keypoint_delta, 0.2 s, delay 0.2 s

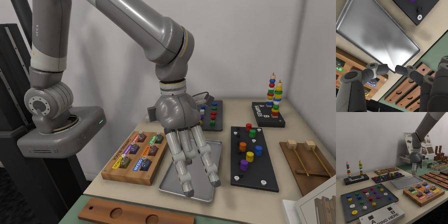R -1 312 380, 0 100 -4, 31 -4 -95, 14, tips 0 -20 158, 30 122 159, 0 17 160, -30 125 157. Base. Camera 391, -5 43 90, 99 11 0

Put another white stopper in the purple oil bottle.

R611509470509501507486500494t500500500i500503497m500500500r500500500 B500500500
